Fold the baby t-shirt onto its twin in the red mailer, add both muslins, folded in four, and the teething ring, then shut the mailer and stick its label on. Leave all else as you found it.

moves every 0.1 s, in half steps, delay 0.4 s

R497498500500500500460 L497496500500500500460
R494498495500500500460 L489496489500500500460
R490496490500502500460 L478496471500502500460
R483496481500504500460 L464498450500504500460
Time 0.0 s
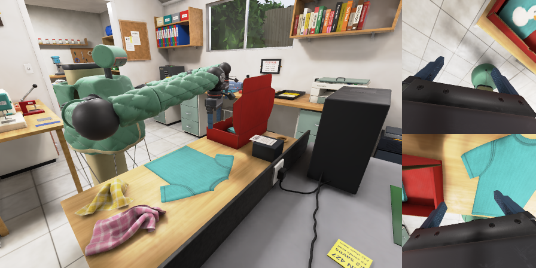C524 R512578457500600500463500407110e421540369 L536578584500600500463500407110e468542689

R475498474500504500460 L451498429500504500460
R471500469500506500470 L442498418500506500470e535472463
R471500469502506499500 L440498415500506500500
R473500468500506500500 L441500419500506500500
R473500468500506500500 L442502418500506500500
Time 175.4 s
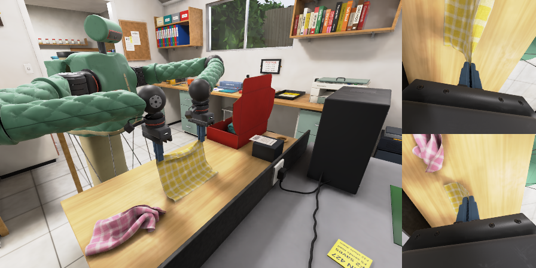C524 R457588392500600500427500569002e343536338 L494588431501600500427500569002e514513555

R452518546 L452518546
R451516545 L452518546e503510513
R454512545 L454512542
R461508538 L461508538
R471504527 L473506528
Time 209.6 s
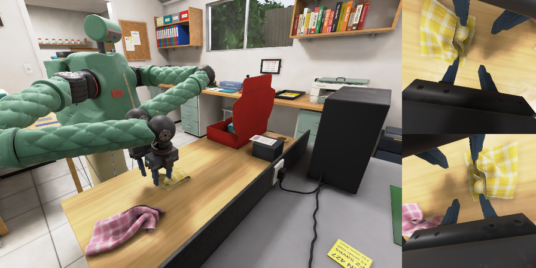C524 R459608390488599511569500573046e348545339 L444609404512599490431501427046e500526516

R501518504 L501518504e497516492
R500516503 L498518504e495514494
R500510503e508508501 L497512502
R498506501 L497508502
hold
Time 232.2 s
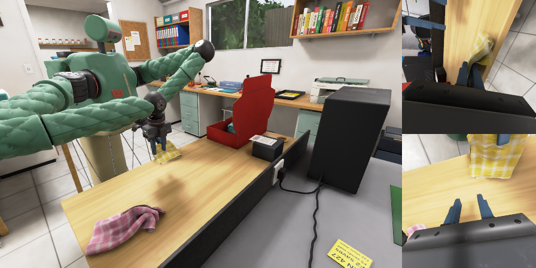C524 R449596422495600505569500573037e357545340 L448603455562552441463586536009e499495525

R478492431 L568440516511500511500
R479496436499500498500 L567448522509500511500
R481498439499500498500 L568454526506500508500e492458592
R481496442498500497500 L568458533508500507500
R480496445 L569460538506500505500
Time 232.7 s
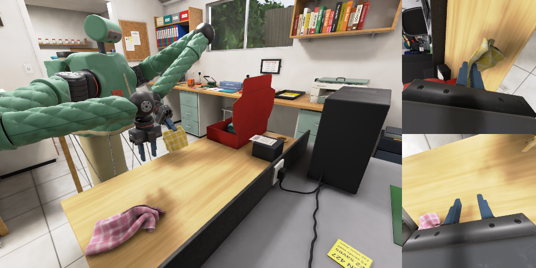C524 R443593403497600503569500573037e338541338 L464586458556564447454577544009e500472554

R480496445497500500500 L574462544505500506500
R481496446497500500500 L579466548505498506500e486478587
R483496448 L580470549505498506500e496502591
R481498449499500498500 L578474549505500504500e511532597
R484498452498500497500 L578482549505500504500e522560601
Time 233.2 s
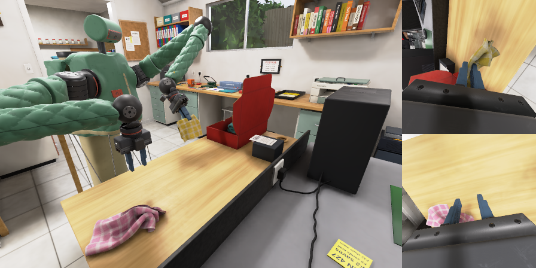C524 R438593387499600502569500573037e323538339 L482574465551571452449571549009e498460580

R482498453 L580488549505500504500e518558589
R482498456 L582496551502500503500e518568587
R482502456 L583498552e514566580
R482506456 L587506557e512580581
R483508458 L588506556e505566569
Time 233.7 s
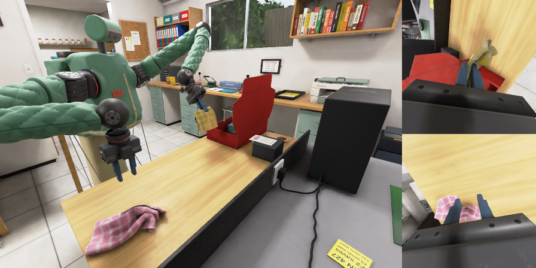C524 R433593373500600500569500573037e312536340 L504568477548576455445565552009e498463607

R484510462 L580512552e500546550
R486512468 L571512544e503546540
R487514477 L554518534e510560533
R491514482 L542526526e512554519
R494514489 L532538518
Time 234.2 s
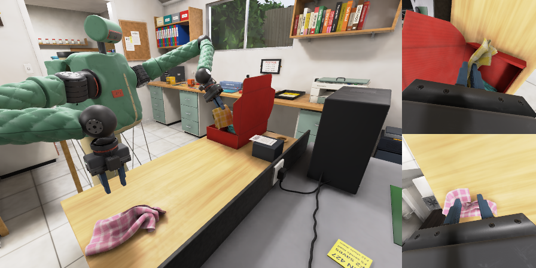C524 R429595361500600500569500573037e304535342 L527570491547576456445564553009e500480631

R494514492 L523548513
R496514495 L514544509
R497508500 L506534505
R498504501 L501518504
hold
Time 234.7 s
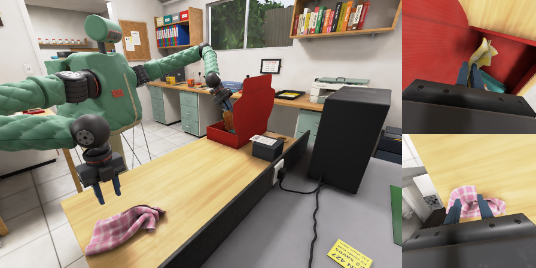C524 R427600356500600500569500573037e301534343 L539578497547576456445565553009e500491640

hold
hold
R500496503 L498498501
hold
hold
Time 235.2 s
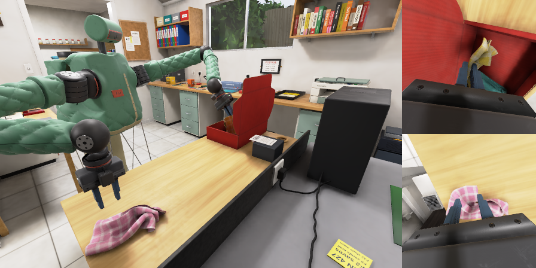C524 R426602355500600500569500573037e301534343 L541584498547576456445565553009e502496640

hold
L505498496498500497500
L513500490495500494500
L519504483489500489500
L526508478486500485500
L527510477485500484500e518544484
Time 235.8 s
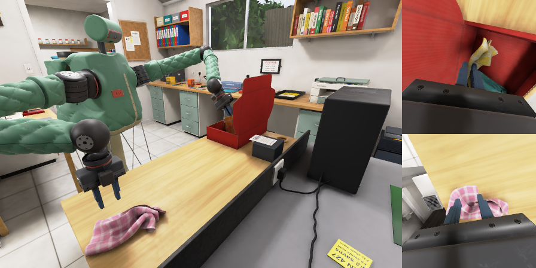C524 R426602355500600500569500573037e301534343 L541584498547576456445565553009e502496640

L524510479486500485500
L521514481487500487500
L519516483490500490500
L517518487491500492500
L513516490491500492500
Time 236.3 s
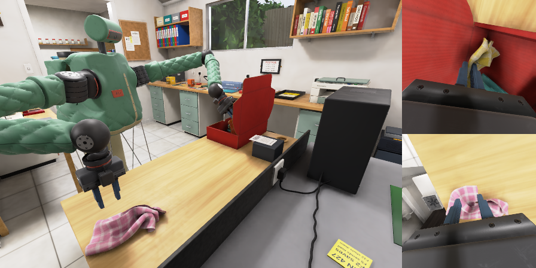C524 R426602355500600500569500573037e301534343 L547586492555566449453575546009e505504638

L502518499
L495518504498500497500
L490514510
L488514514501500502500
L485512517504500505500
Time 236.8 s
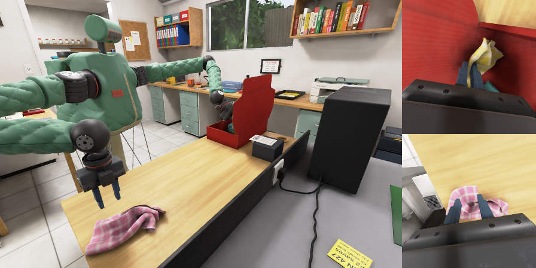C524 R426602355500600500569500573037e301534343 L551591488560557444459582539009e507514637

L482510519505500506500
L479510521506500508500e499480496
L475508524508500507500e499480498
L477502520506500505500
L482502519504500505500
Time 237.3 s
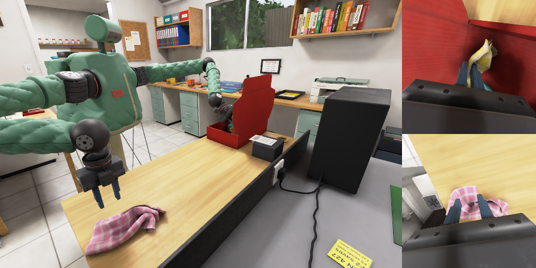C524 R426602355500600500569500573037e301534343 L549596490559558445458581540009e507518639

hold
L496498505501500502500
hold
hold
hold
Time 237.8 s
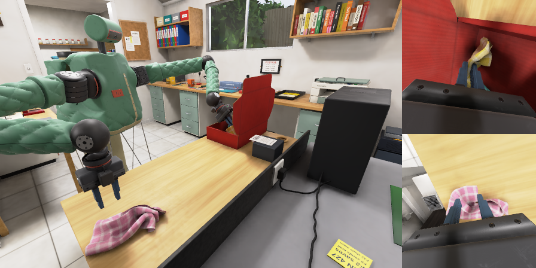C524 R426602355500600500569500573037e301534343 L544598495556564447454577544009e506514641

L495500506502500503500
L490506510506500508500
L487510513511500511500
L484514515514500515500
L483516518515500516500
L483518518515500516500e505486481
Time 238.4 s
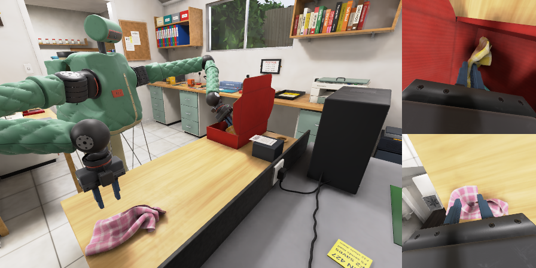C524 R426602355500600500569500573037e301534343 L543598496555565448453576545009e506513641

L483518518515500516500e506502485
L483518518516500518500e508502481
L485518517516500518500e509490473
L485520514516500518500e510482464
L485522514517500519500e511500469
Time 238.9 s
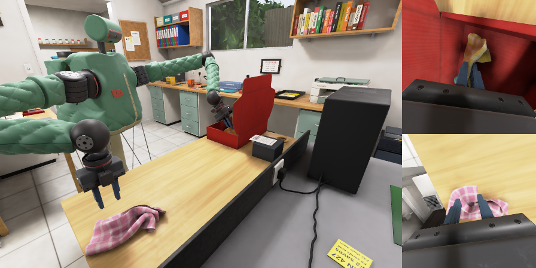C524 R426602355500600500569500573037e301534343 L540602499547577457444564553009e506507638

L487520513517500519500e513522480
L487522513516500518500e515526476
L488522514516500518500
L492518509514500515500
L492512506510500510500
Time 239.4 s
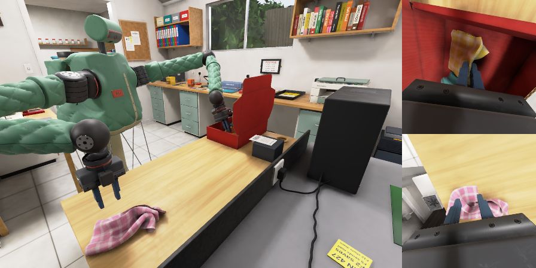C524 R426602355500600500569500573037e301534343 L536608503533589470435545562007e507505634

L496504505
L498500504
L500498503500500500500
hold
L498498501500500500517
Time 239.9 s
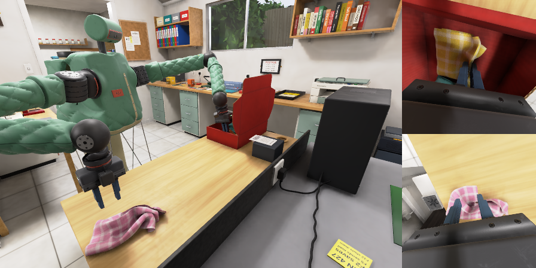C524 R426602355500600500569500573037e301534343 L534614505520596482430527566007e509508630

hold
hold
L498496504501500502500
hold
L498498504501500502500
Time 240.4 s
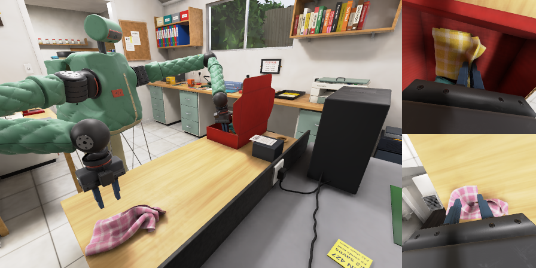C524 R426602355500600500569500573037e301534343 L533614505519597482430526567010e509508629

L496498505501500502500
L493498508502500503500
L490496510504500505500
L487496513506500505500
L484496515506500505500
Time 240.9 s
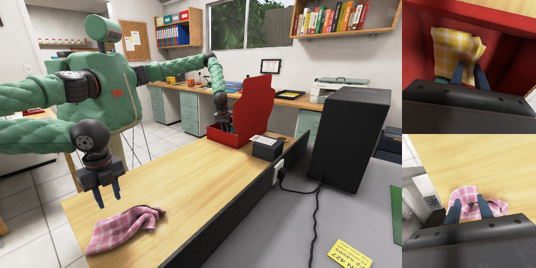C524 R426602355500600500569500573037e301534343 L533614505518597483430524567024e509508629

L482492516505500506500
L485490517505500506500
L488488514504500505500
L490490510502500503500
L495492506e502492486
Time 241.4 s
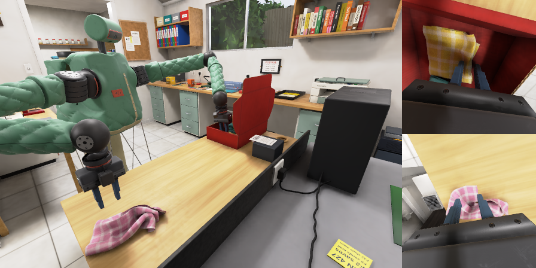C524 R426602355500600500569500573037e301534343 L530614508514598488429518568024e509507629

L498496504e503496485
Le504504489
hold
L500496503
L498484504501500502500
